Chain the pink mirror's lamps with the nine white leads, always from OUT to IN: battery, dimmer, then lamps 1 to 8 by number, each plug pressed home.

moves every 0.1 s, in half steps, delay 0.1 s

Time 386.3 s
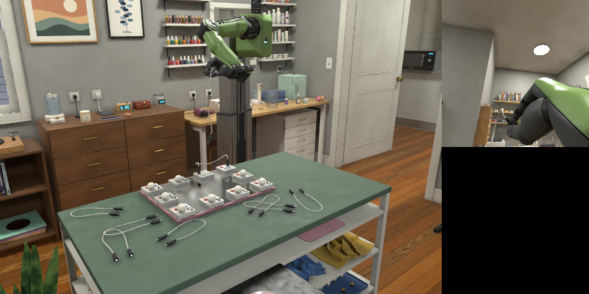C517 R486532622452537421440420498000t515537624i516558625m507545563r490543556e483489698

R555498472510480484500
R563498469512476483500
R571496467513472481500
R581494466513468481500
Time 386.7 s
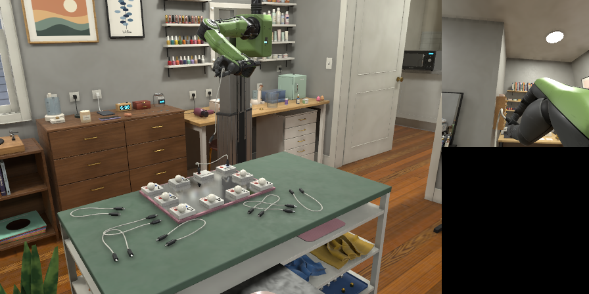C517 R498532616467548419433427485000t515537624i516558625m507545563r490543556e483488698

R585494468512464480500
R584494469512464483500
R579494473512464483500
R579494476510462484500
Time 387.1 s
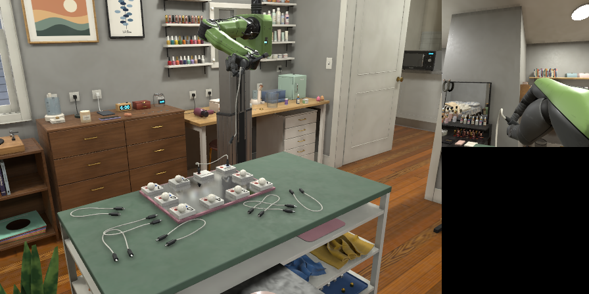C517 R515531610492558419430438463000t515537624i516558625m507545563r490543556e484488698

R576494479508462485500
R574494480508462485500
R573498484508462485500
R567496486507464486500
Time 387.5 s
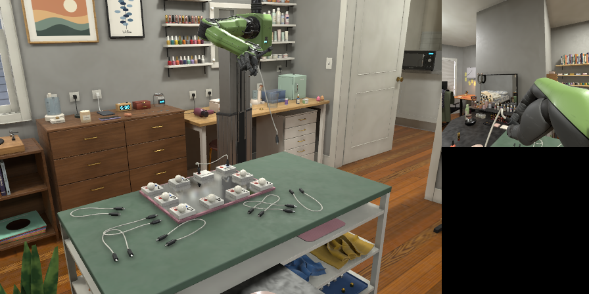C517 R532530605520562424437449442000t515537624i516558625m507545563r490543556e483488698

R552496491504470489500e509474492
R537498495504478492500e518454488
R530498496503482495500e512468493
R526498497503484495500e486550511
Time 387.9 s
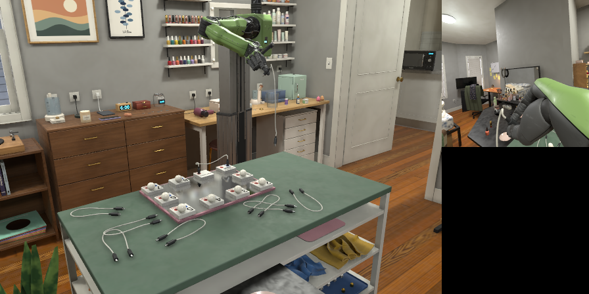C517 R543530603540563433447456427000t515537624i516558625m507545563r490543556e485484697

R536500499502478490500e475590520
R547500500504470486500e490570513
R552496501503464485500
R554496505502464483500
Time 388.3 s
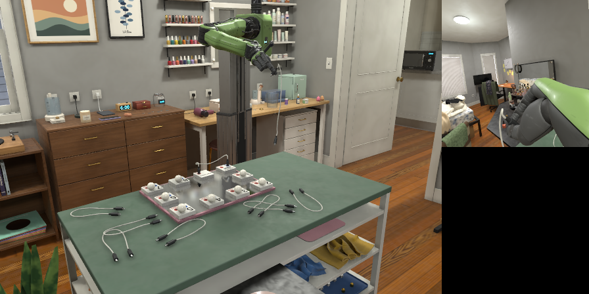C517 R551530603554561442457461419000t515537624i516558625m507545563r490543556e483494699

R550496508502464480500
R543496511501466479500
R537498513501466479500
R534500516499466477500
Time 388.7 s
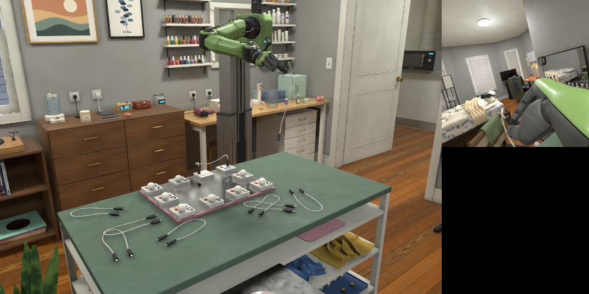C517 R562529605574554459474467409000t515537624i516558625m507545563r490543556e483500700

R532500517498468476500
R531498519497470474500
R528498518495472473500
R527500520493474470500
